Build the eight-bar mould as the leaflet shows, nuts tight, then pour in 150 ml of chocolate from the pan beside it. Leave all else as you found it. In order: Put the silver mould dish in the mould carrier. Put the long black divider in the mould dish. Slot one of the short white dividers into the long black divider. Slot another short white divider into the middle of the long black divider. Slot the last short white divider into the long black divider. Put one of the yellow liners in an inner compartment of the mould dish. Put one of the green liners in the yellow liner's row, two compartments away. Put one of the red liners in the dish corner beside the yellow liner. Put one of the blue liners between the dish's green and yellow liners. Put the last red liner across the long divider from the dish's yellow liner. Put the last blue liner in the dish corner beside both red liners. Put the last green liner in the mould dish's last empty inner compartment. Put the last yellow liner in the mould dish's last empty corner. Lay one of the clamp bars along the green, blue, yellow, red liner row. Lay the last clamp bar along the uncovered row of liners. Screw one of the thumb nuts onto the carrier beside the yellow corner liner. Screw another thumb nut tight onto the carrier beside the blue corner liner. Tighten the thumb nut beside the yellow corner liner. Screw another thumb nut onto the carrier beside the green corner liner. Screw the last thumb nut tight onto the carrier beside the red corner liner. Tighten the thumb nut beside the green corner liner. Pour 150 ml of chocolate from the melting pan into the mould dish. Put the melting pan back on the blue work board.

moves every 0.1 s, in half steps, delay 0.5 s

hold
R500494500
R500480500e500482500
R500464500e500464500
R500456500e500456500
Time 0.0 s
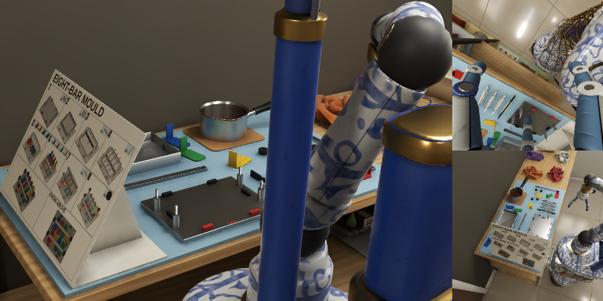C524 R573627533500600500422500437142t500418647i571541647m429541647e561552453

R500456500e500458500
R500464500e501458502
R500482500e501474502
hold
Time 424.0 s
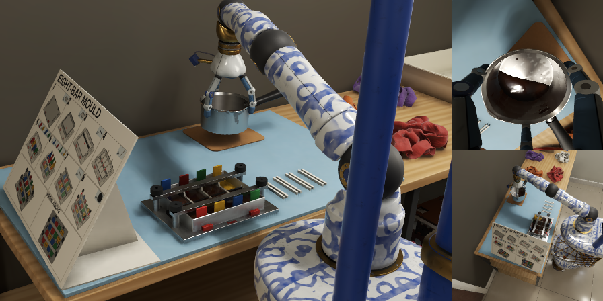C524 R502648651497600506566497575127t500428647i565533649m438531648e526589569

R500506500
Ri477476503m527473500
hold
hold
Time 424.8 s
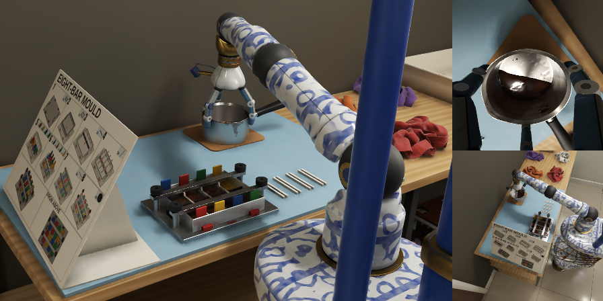C524 R502655653498600508568496573127t500429647i566533649m438532648e526594570

Rt500499500i500500501m500499500
R501504502i501499500m499500500
Rt500499500i500499500m499500500
R498498501t500499501i500499500m498500501
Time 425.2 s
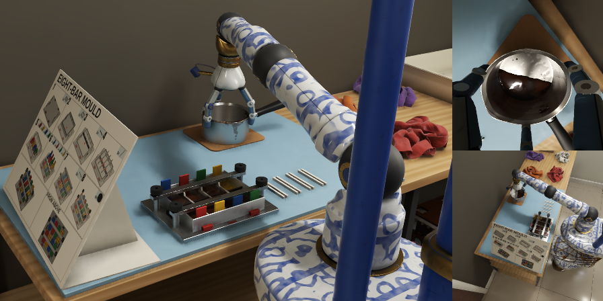C524 R502655653498600507568496573127t500429647i566533649m438532648e526594570

R498480501t500498501i502500499m497501501
R500458500t500491499i509508494m490507498
R503442494t500483493i515513489m484512492
R507436484t500481490i518514486m482514488
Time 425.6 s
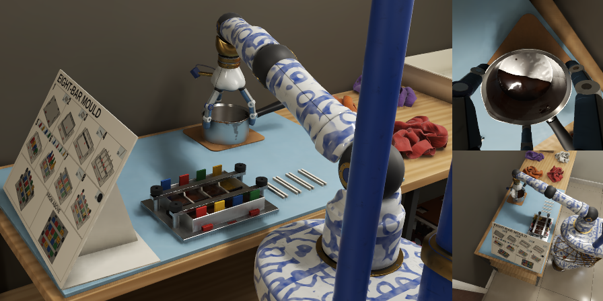C524 R502656653498600507568496573133t500426646i569535648m436534647e526594570

R514432464t500480487i519513486m483512487
R522434444t500485490e469408432
R529434429t500491493i506504495
R532436422t500498497i500500499
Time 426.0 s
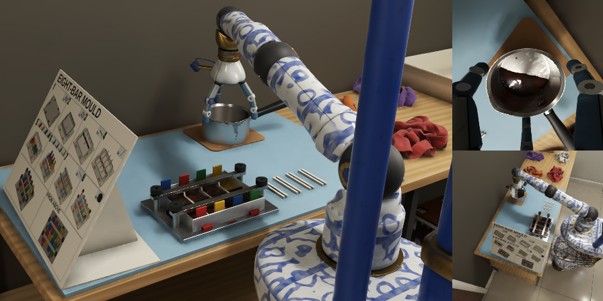C524 R502648653498600508568495573142t500416645i576541644m427540646e527591570

R535436419i497499502
R533436420
R533436420
R531442425
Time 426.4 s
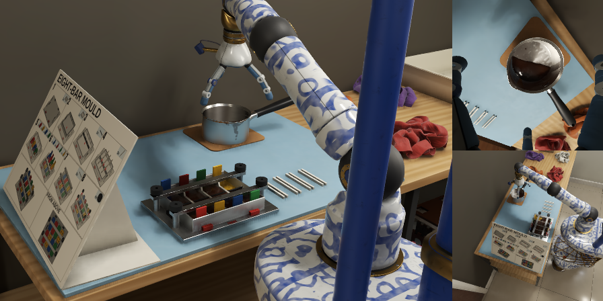C524 R506634642498600509568495573142t500395632i594554631m411551633e523572556

R519464453
R507488484
hold
R500500500497500499500
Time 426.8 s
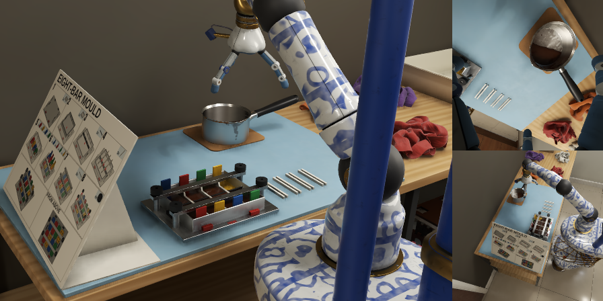C524 R513620625498600509568495573142t500396631i591553632m410552633e525554538

R500500500
hold
hold
hold
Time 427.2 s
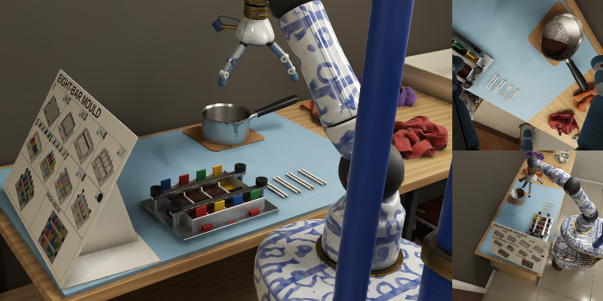C524 R516615619498600509568495573142t500396631i591552632m410552633e527549532

hold
hold
hold
hold
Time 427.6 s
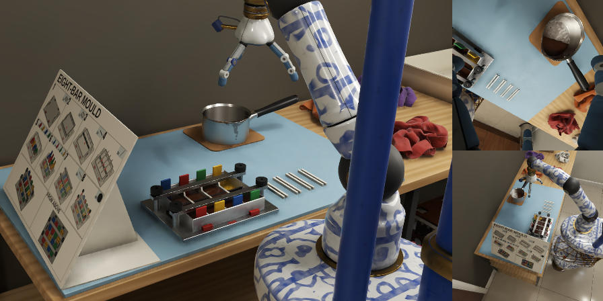C524 R516615618498600508568495573142t500396631i591552632m410552633e527550533

hold
hold
hold
hold
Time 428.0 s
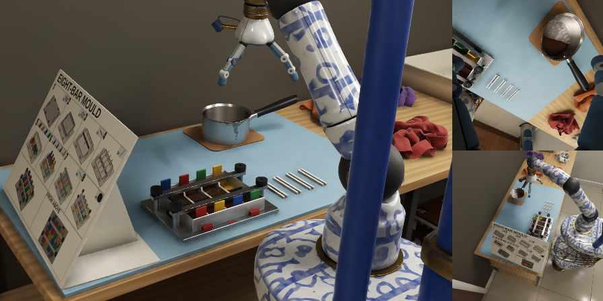C524 R516615618498600508568495573142t500396631i591552632m410552633e527550533

hold
hold
hold
hold
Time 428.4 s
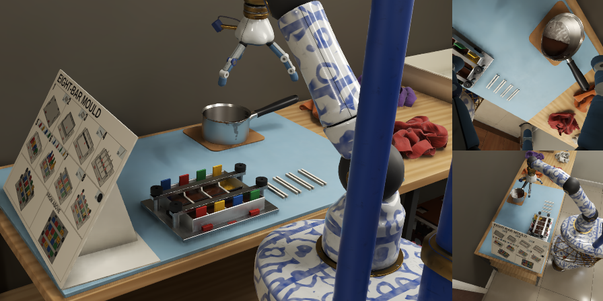C524 R516615619498600508568495573142t500396631i591552632m410552633e527550533

hold
hold
hold
hold
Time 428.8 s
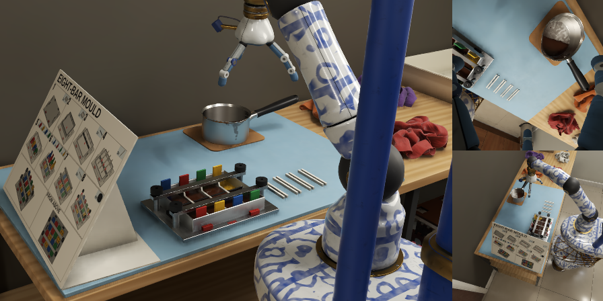C524 R516615619498600508568495573142t500396631i591552632m410552633e527550533

done
